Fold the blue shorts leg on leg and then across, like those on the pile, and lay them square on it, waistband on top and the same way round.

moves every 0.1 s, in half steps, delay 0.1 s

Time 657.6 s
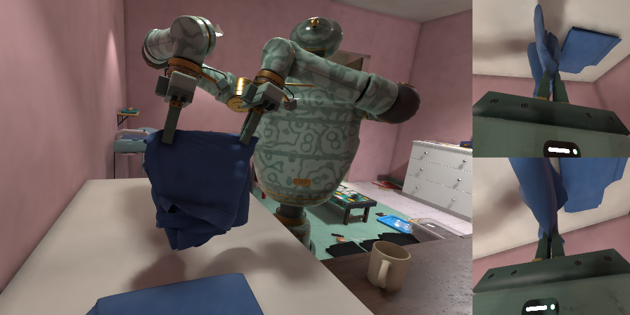C513 R465523373483595476531482407005e437470448 L503524387465589471530482406007e592495397

R491492476481500495500 L492494478481500495500
R491492476479500494500 L492492478479500496500
R489494478479500494500 L492492478479502496500
R492494478481500492500 L494494479481502495500
R492494478482500494500 L492494481481500495500
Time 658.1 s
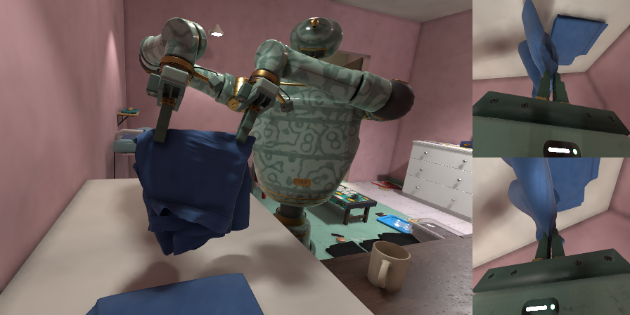C513 R462522367488591460530465411004e434475452 L501522381467584457528465411007e589493399

R491494476481500495500 L491494479479500496500
R491492476479500494500 L492494478479502496500
R492492478479500494500 L492494478482502497500
R492494478479500494500 L494494479482500497500
R492494478479500494500 L494494479481500495500
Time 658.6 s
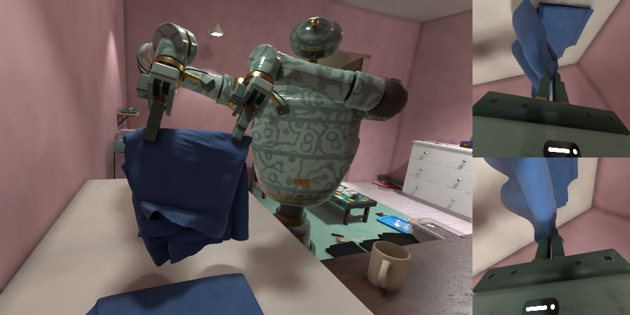C513 R460520360493583445528449419004e432479455 L499521374470577443526449418007e586493400

R492494478482500494500 L492492478479502496500
R492494478482500494500 L491492479479502496500
R492492478479500494500 L494494479481500495500
R491494479479500494500 L494494479481500495500
R492494481482500494500 L492494481482502497500
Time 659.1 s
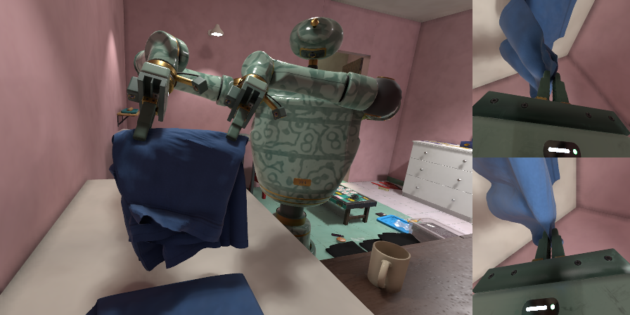C513 R458519354497573432524434429004e430483458 L497520368472567431523435428007e584492402

R496496488489500496500 L496494488487502497500
R499496496 L499496496494500499500
hold
hold
hold
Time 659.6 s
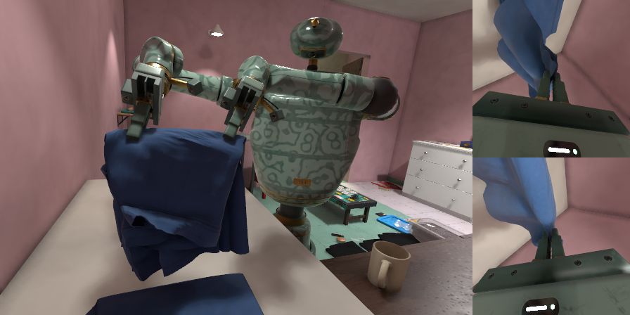C513 R457519352499569427523429433004e430484458 L495520366472562427522430432007e583492402

hold
hold
L503498503
hold
hold
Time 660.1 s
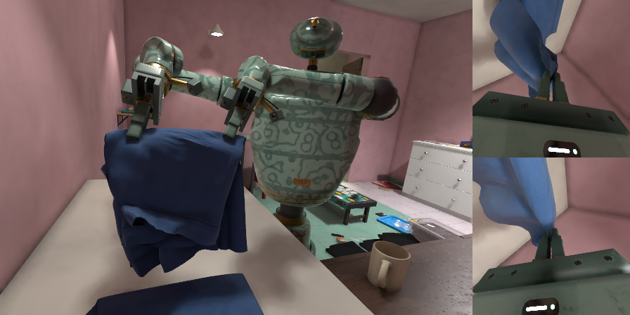C513 R457519352499569428523430433004e430484458 L495520366472562427522430432007e583492402

hold
hold
L501498502
hold
hold
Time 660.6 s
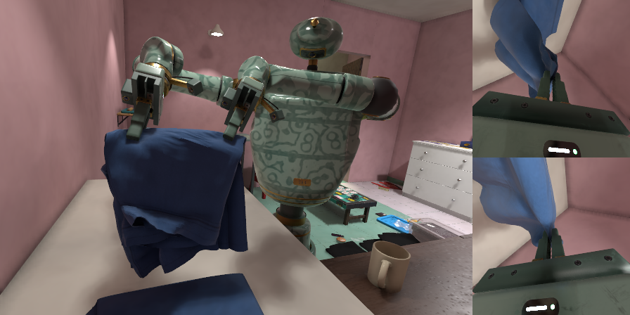C513 R457519352499569428523430433004e430484458 L495520366472562427522430432007e583492402

hold
hold
hold
hold
hold
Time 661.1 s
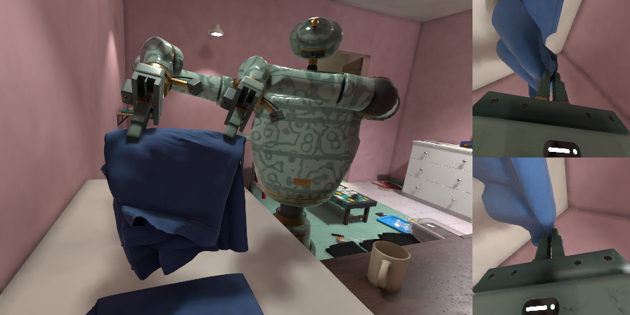C513 R457519352499569428523430433004e430484458 L495520366472562427522430432007e583492402

hold
hold
hold
hold
hold
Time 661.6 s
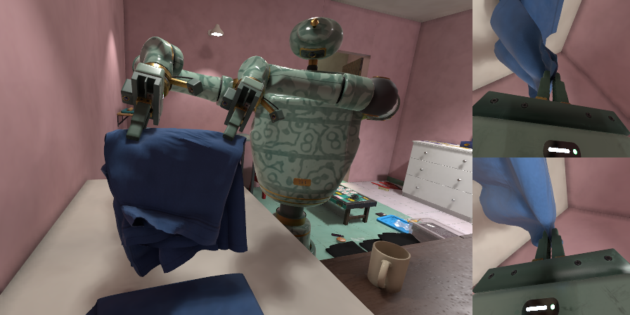C513 R457519352499569428523430433004e430484458 L495520366472562427522430432007e583492402

hold
hold
hold
R504496489498500510500e506490488 L507496489499502498500
R507494477498500517500e513482471 L509494477
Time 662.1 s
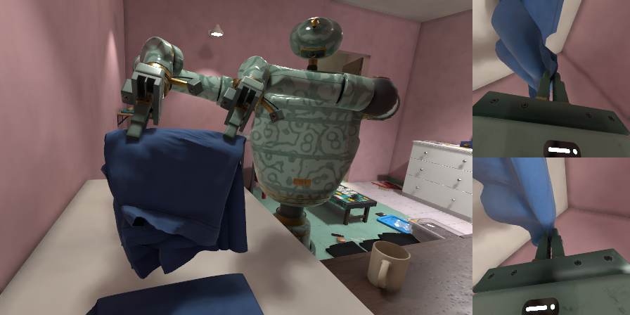C513 R457519352499569427523430433004e430483457 L495520366472562427522430432007e583492402

R509494470498502520500e517484463 L513494471497502497500
R509494470498502520500e516486466 L513494471
R508494472498500520500e518488465 L513494471497502497500
R508492472496500521500e519486466 L513494471
R508494472496502521500 L513494471497502497500
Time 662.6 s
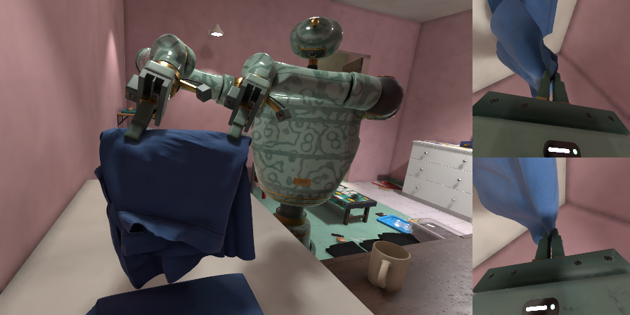C513 R459518344486567427535434433004e435479447 L498519358472562426519428433007e586492400

R509492470498502520500 L513492471497502497500
R507494471498500520500 L513492471497502497500
R507494471498500520500 L513494471497502497500
R508494472498502523500 L513494471497502497500
R507496474498502520500 L513492474
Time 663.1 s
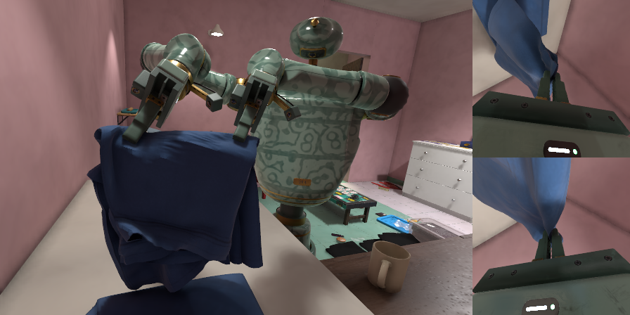C513 R462516336474562426546441434004e442476438 L500518350472562426515427433007e588491399

R505498483497500513500 L510494484497502500500
R499498496499500506500
hold
hold
hold
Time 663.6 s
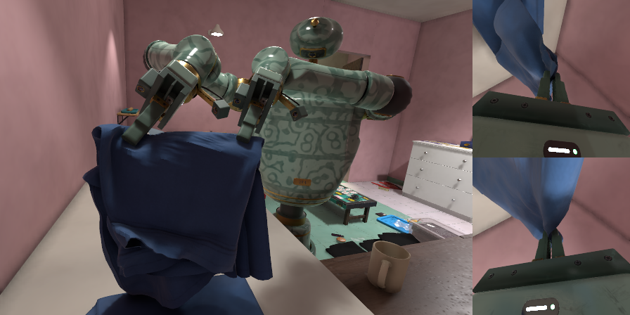C513 R463516333470560426550444434004e444476435 L502517347472561426514426434007e589491399

hold
hold
hold
hold
hold
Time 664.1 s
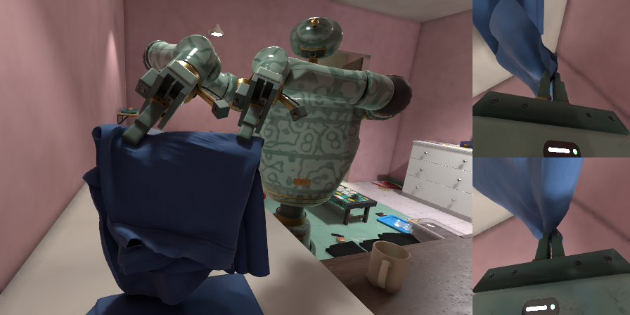C513 R463516333470560426550444434004e444476435 L502517347472561426514426434007e589491399

hold
hold
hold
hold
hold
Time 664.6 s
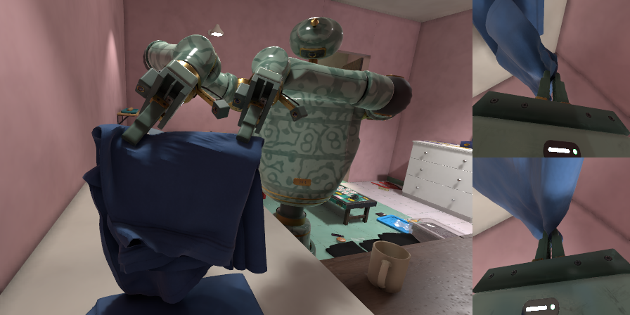C513 R463516333470560426550444434004e444476435 L502517347472561426514426434007e589491399

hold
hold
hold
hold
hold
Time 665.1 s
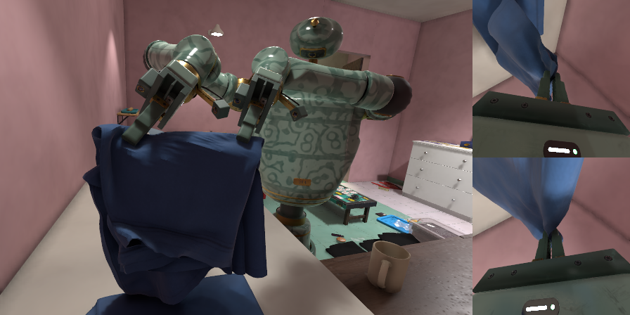C513 R463516333470560426550444434004e444476435 L502517347472561426514426434007e589491399

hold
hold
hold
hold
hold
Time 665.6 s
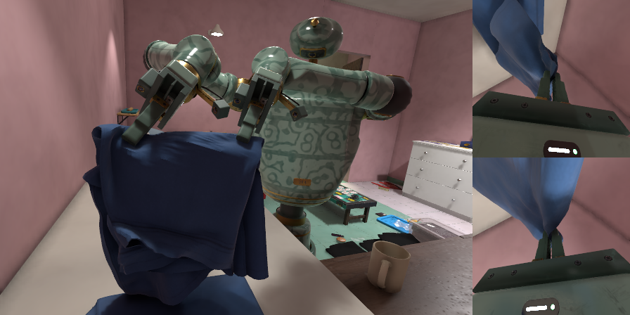C513 R463516333470560426550444434004e444476435 L502517347472561426514426434007e589491399

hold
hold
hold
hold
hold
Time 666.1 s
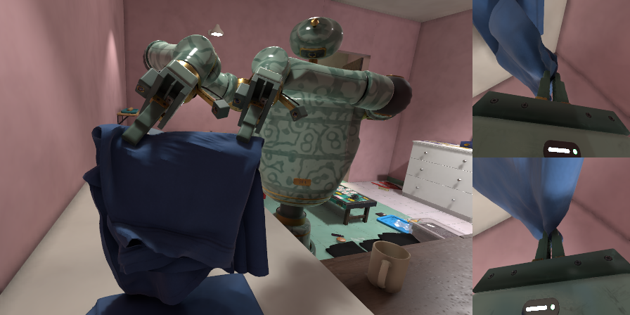C513 R463516333470560426550444434004e444476435 L502517347472561426514426434007e589491399

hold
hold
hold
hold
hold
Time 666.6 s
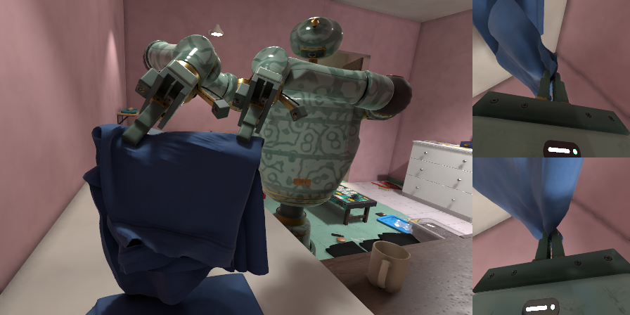C513 R463516333470560426550444434004e444476435 L502517347472561426514426434007e589491399

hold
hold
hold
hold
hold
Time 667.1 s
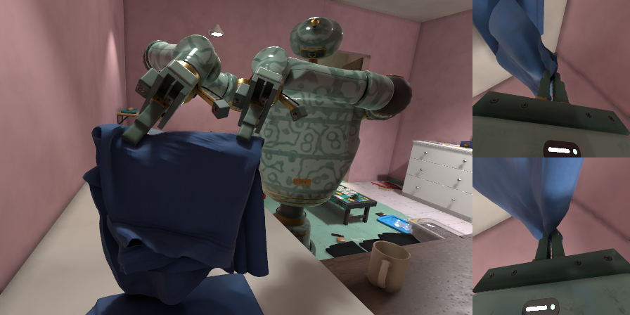C513 R463516333470560426550444434004e444476435 L502517347472561426514426434007e589491399

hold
R503500482496502501500 L510498484496500498500
R509500464492502499500 L518498465493502498500
R513500456492502499500 L522498454492502499500
R513500456492500499500 L520498455490502500500
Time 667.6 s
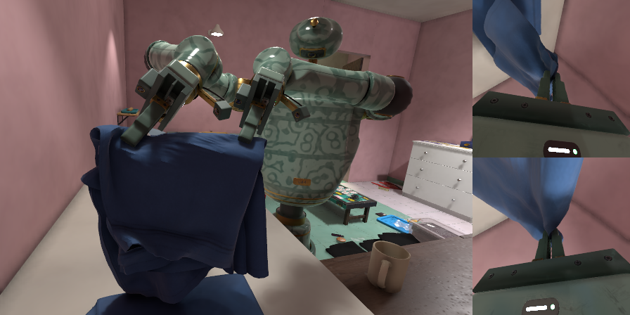C513 R465516328469558424549442435004e447477431 L503517342471559425513424436007e590492398

R513498459489500499500e524506473 L520496458489502499500
R511498460489502499500e527506470 L520496458489502499500
R511498457490502500500e527506473 L520496458490502500500
R513500456492500499500 L521496457490502500500
R511500457490500498500 L521496457490502498500
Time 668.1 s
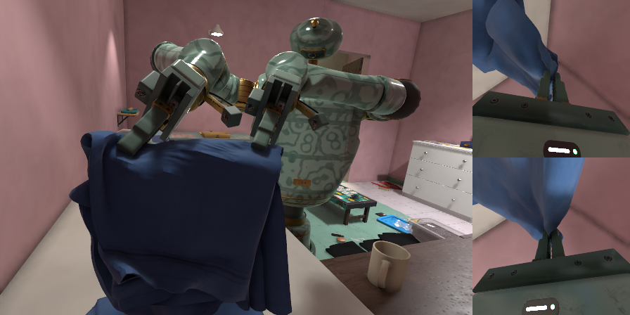C513 R469516316470553420548436440004e455478423 L507517330469552421512419442007e593493397

R511500457489502499500 L520498455490502498500
R510500456490502500500 L519498456489504499500
R511500457492502499500 L520498458489504499500
R511498463489502499500 L521498462489502499500
R507500468489502499500 L517500468490500498500
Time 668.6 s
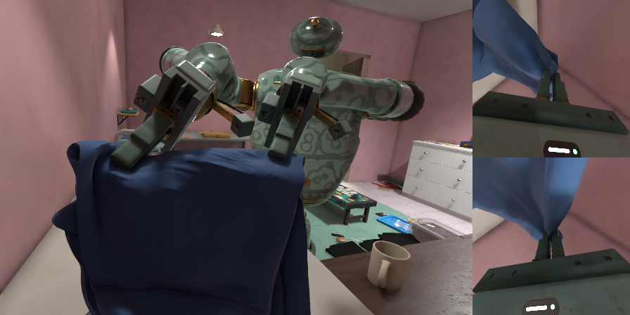C513 R473517304470547417546431444004e463483416 L512518318468546417509415449007e595494396

R506500469490500498500 L516500469490502498500
R505502468490500498500 L515498467490502498500
R507502468489500499500 L516500466489502499500
R507502468489502499500 L516500469489502499500
R507500468489502496500 L516500469490502498500
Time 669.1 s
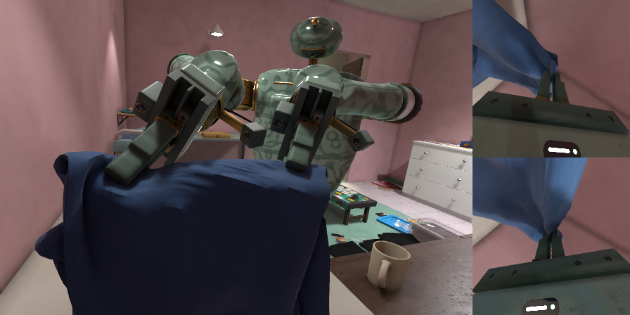C513 R476517295472541413545425451004e471487411 L515518309466539414507410456007e594496397

R507500468489500496500e537514482 L516500469490502498500
R506500467489500499500e544514482 L516500469487500497500
R506500467489502499500 L516500469487500497500
R506500467490502498500 L516500469490502498500
R507500471490500498500 L514500470490502498500
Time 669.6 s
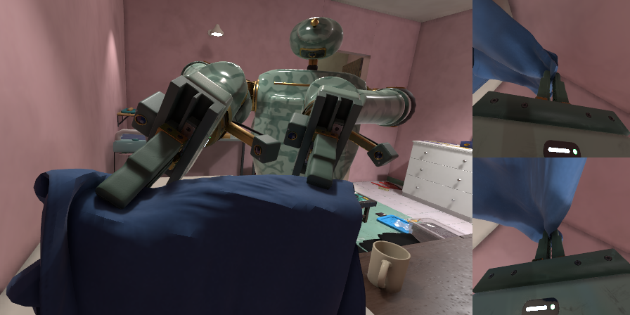C513 R479518286473534410542420457004e484492406 L518519301466532412505407464007e590498398

R502498483 L510498481
hold
R493498501497502500500
R494498502
hold
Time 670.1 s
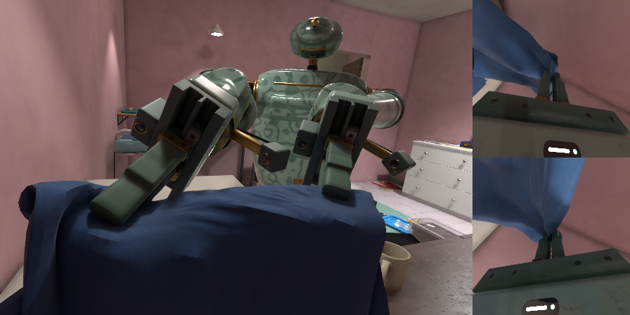C513 R480518283473531409541418460004e489494405 L519519297465530411504406467007e587498400

hold
hold
hold
hold
hold
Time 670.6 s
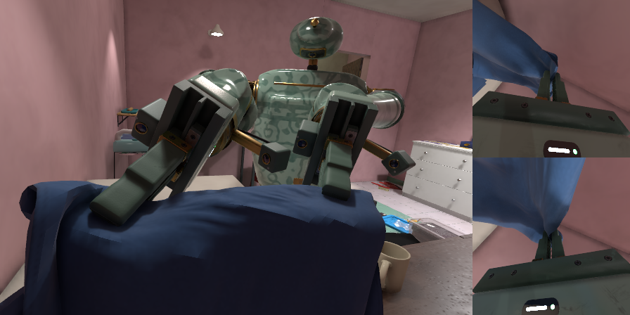C513 R481518283473531409541418460004e489494405 L519519297465530411504406467007e587498400

hold
hold
hold
hold
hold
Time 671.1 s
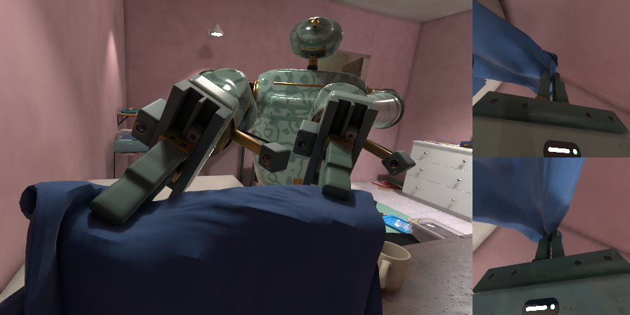C513 R481518283473531409541418460004e489494405 L519519297465530411504406467007e587498400

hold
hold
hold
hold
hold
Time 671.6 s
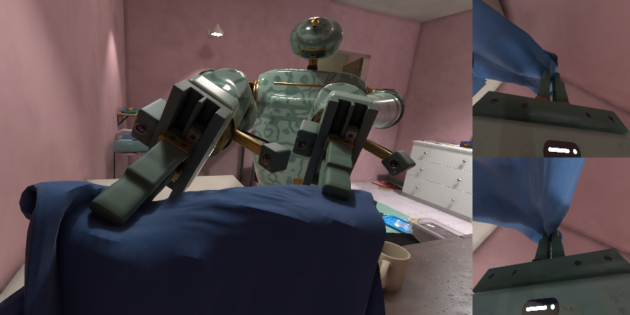C513 R481518283473531409541418460004e489494405 L519519297465530411504406467007e587498400

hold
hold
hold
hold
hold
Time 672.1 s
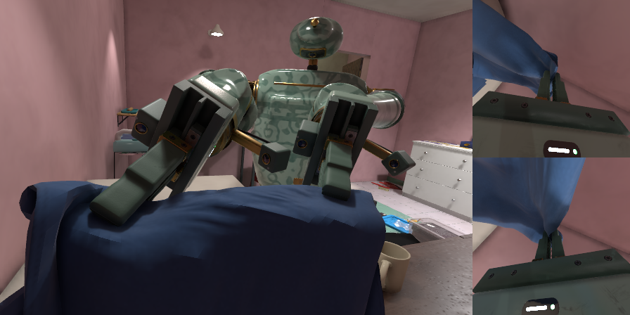C513 R481518283473531409541418460004e489494405 L519519297465530411504406467007e587498400

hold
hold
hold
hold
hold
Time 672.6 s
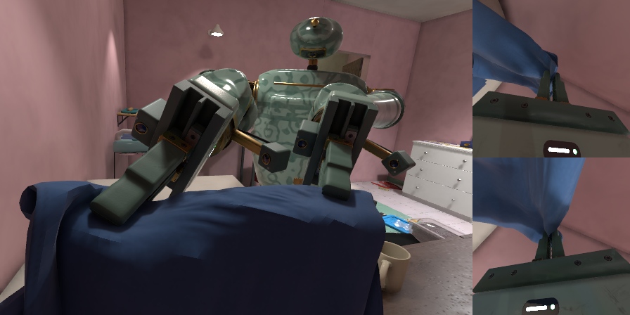C513 R481518283473531409541418460004e489494405 L519519297465530411504406467007e587498400

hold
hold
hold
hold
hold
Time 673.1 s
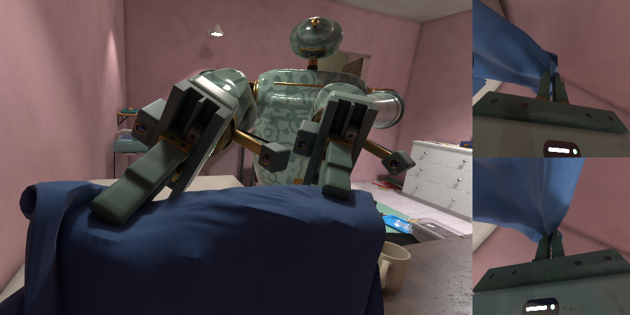C513 R481518283473531409541418460004e489494405 L519519297465530411504406467007e587498400

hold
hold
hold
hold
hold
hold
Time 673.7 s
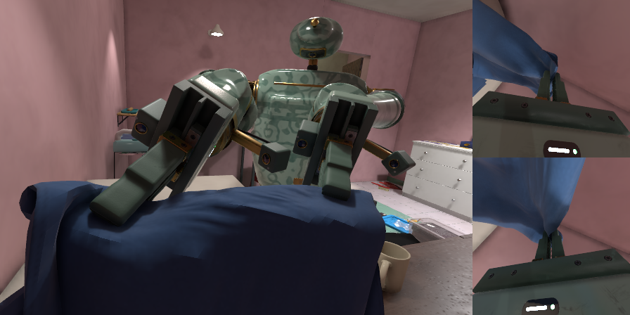C513 R481518283473531409541418460004e489494405 L519519297465530411504406467007e587498400

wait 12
R494500502 L503498500
R490508503503500500500 L498502504501500502500
R487518506506500501500 L492506509504500502500
R485522507506498501500 L489508512504500502500
R482524507506498501500 L489510512504500502500
R482524507506498501500 L489510512504500502500
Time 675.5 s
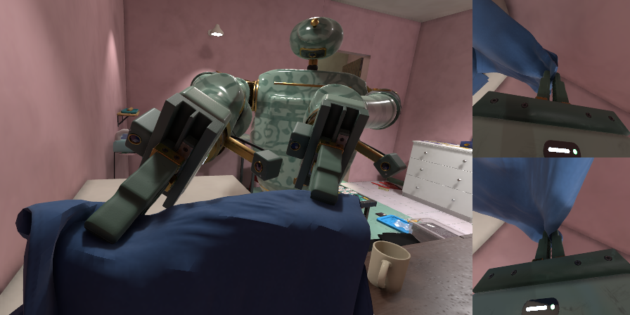C513 R479523284475535410542420457004e487496405 L516522299464532412505407464007e585499401

R484522508506500501500 L489510512506500501500
R485518513507500502500 L491510515506498501500
R487514519507500502500 L494508521507498502500
R489512522507498502500 L496508524507498502500
R488512523507500502500 L496508524507498502500
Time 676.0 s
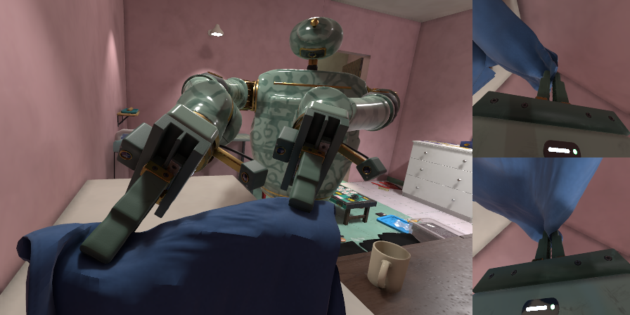C513 R477528287476541412544423453004e481495407 L513525304465537414507410458007e586500401

R486510521507500502500 L495508522506498501500
R486510521507500502500 L495508522506498501500
R488512523507500502500 L496508524507498502500e515494493
R488512523507500502500 L496508524507498502500
R488512523507500502500 L496506524507498502500
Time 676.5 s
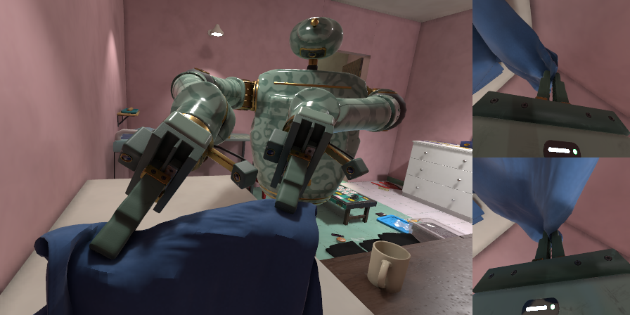C513 R475531293477546414546427449004e473494410 L511528309466542416509413452007e588500399

R488512520507498502500 L496508524507498502500
R492506512e489488506 L499504514
Re499494498
R496500501501502502500 L504496502
R494500502
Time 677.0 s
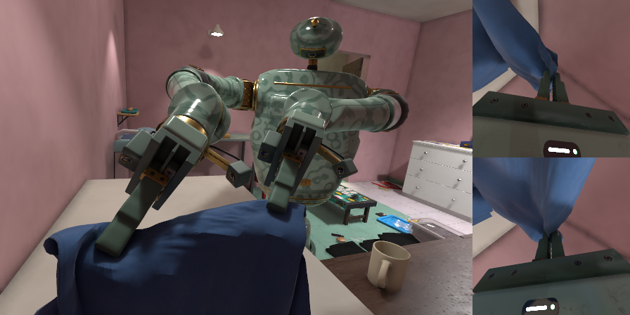C513 R474532295477549416547429447004e471492411 L510530312466545417510414450007e589500399

hold
hold
hold
R496500501
hold
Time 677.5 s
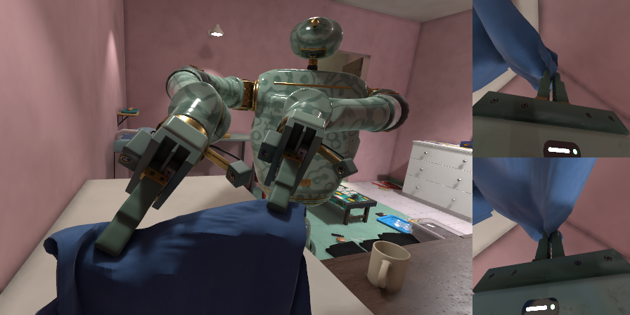C513 R474532295477549416547430447004e470492411 L510530312466545417510414449007e589500399

hold
hold
hold
hold
hold
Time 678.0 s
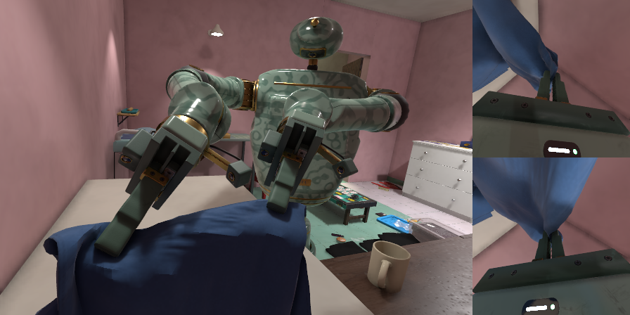C513 R474532295477549416547430447004e470492411 L510530312466545417510414449007e589500399

hold
hold
hold
hold
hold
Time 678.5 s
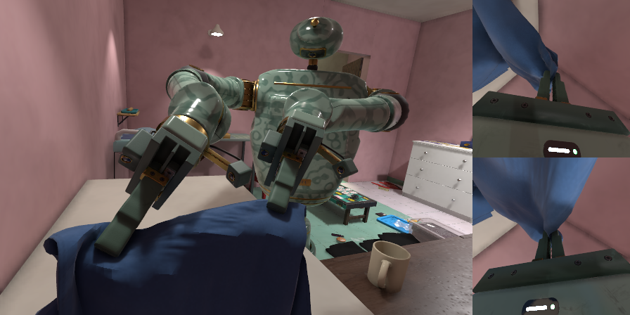C513 R474532295477549416547430447004e470492411 L510530312466545417510414449007e589500399

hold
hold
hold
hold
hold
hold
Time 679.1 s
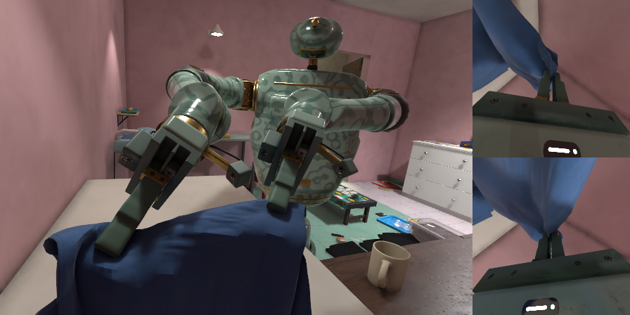C513 R474532295477549416547430447004e470492411 L510530312466545417510414449007e589500399

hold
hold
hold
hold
R491506515503500500500 L501504514503500500500
R490514529504500499500 L500514526506498501500
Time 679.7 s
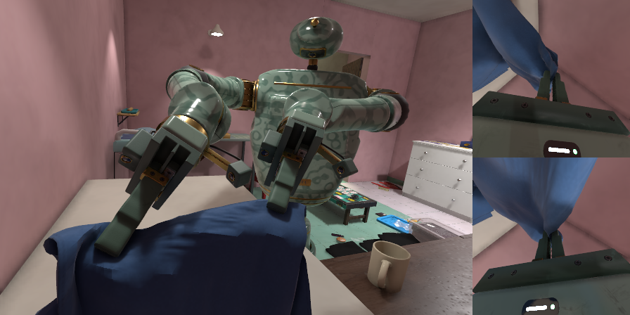C513 R474533296477549416547430446004e469492412 L510530313466546418510415449007e590500399

R488518536506498501500 L497518531506498501500
R488518536506498501500 L497518531506498501500
R489516534506500501500 L498518530506498501500
R489516534506500501500 L498518530506498501500
R491516536506498501500e473494517 L497518531506498501500
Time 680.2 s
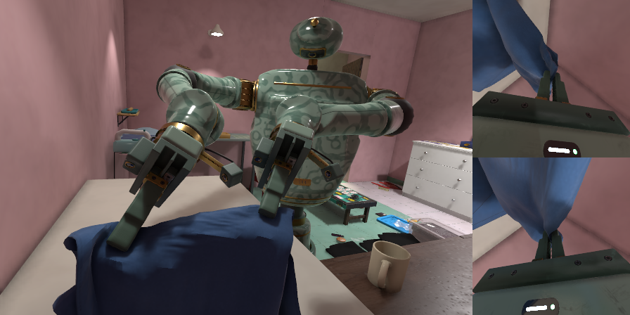C513 R472537305479553418548433444004e460492417 L509536321467550420511418444007e592503398

R489518537507498499500e474492519 L497518531506498501500
R491516536507498499500 L497518531507498502500
R492518535507498499500 L497518531
R490520532506498501500 L496520527504498502500
R490522529506498501500 L495524525506498501500
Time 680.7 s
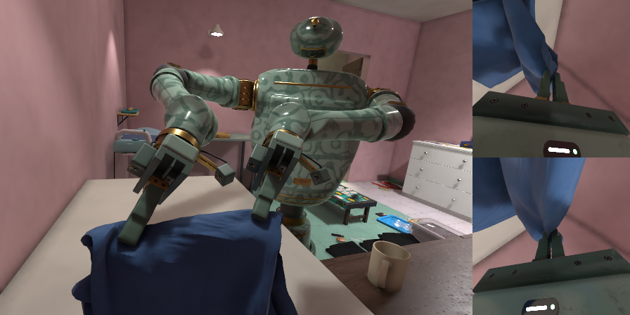C513 R470542314481558421549436441004e454491422 L508541328468553422513421441007e593506398

R492524528506498501500 L495524525
R492524528504498499500 L495522525503500500500
R493522526504498499500 L495522522506500501500
R492520525504498499500 L493524523506498501500
R492522525506498498500 L493524523
